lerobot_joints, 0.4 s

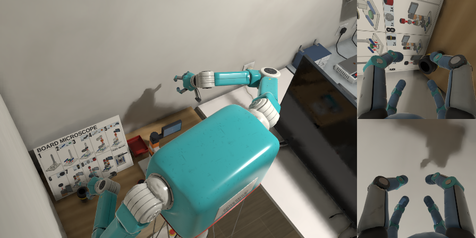R joints 37 63 -43 129 31 -78 30, 488 -285 1172, 71 0 -70, 56 60 57, 44, tips 0 -29 123, 29 0 123, 0 29 123, -29 0 123. L joints 2 34 -38 104 -11 -60 106, 422 296 908, 67 14 -73, -40 -76 -51, 64, tips 0 39 123, 38 0 123, 0 -38 123, -39 0 123. Torso joints 673. Base. Camera -352 557 2414, 43 -44 -79, -64 -77 8
{"right_j1.pos": 37.3, "right_j2.pos": 63.2, "right_j3.pos": -43.1, "right_j4.pos": 129.0, "right_j5.pos": 30.9, "right_j6.pos": -78.0, "right_j7.pos": 29.6, "right_grip.pos": 35, "right_thumb_x.pos": 0.0, "right_thumb_y.pos": -28.7, "right_thumb_z.pos": 123.3, "right_index_x.pos": 29.3, "right_index_y.pos": 0.0, "right_index_z.pos": 123.3, "right_middle_x.pos": 0.0, "right_middle_y.pos": 28.6, "right_middle_z.pos": 123.3, "right_ring_x.pos": -28.9, "right_ring_y.pos": 0.0, "right_ring_z.pos": 123.0, "left_j1.pos": 1.9, "left_j2.pos": 33.6, "left_j3.pos": -38.4, "left_j4.pos": 103.9, "left_j5.pos": -11.2, "left_j6.pos": -59.9, "left_j7.pos": 105.9, "left_grip.pos": 50, "left_thumb_x.pos": 0.0, "left_thumb_y.pos": 38.8, "left_thumb_z.pos": 123.1, "left_index_x.pos": 38.2, "left_index_y.pos": 0.0, "left_index_z.pos": 123.3, "left_middle_x.pos": 0.0, "left_middle_y.pos": -38.3, "left_middle_z.pos": 123.2, "left_ring_x.pos": -38.6, "left_ring_y.pos": 0.0, "left_ring_z.pos": 122.9, "t1.pos": 672.8, "forward.pos": 0.0, "left.pos": 0.0, "turn_left.pos": 0.0}

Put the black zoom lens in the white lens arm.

{"right_j1.pos": 37.3, "right_j2.pos": 63.2, "right_j3.pos": -43.0, "right_j4.pos": 129.0, "right_j5.pos": 31.0, "right_j6.pos": -78.1, "right_j7.pos": 29.6, "right_grip.pos": 35, "right_thumb_x.pos": 0.0, "right_thumb_y.pos": -29.1, "right_thumb_z.pos": 123.6, "right_index_x.pos": 29.2, "right_index_y.pos": 0.0, "right_index_z.pos": 123.4, "right_middle_x.pos": 0.0, "right_middle_y.pos": 29.2, "right_middle_z.pos": 123.4, "right_ring_x.pos": -29.0, "right_ring_y.pos": 0.0, "right_ring_z.pos": 123.1, "left_j1.pos": -0.9, "left_j2.pos": 34.3, "left_j3.pos": -35.9, "left_j4.pos": 100.6, "left_j5.pos": -14.2, "left_j6.pos": -53.7, "left_j7.pos": 112.3, "left_grip.pos": 51, "left_thumb_x.pos": 0.0, "left_thumb_y.pos": 38.9, "left_thumb_z.pos": 123.1, "left_index_x.pos": 38.8, "left_index_y.pos": 0.0, "left_index_z.pos": 123.4, "left_middle_x.pos": 0.0, "left_middle_y.pos": -38.5, "left_middle_z.pos": 123.2, "left_ring_x.pos": -38.9, "left_ring_y.pos": 0.0, "left_ring_z.pos": 123.0, "t1.pos": 672.2, "forward.pos": -0.2, "left.pos": 0.0, "turn_left.pos": 0.0}
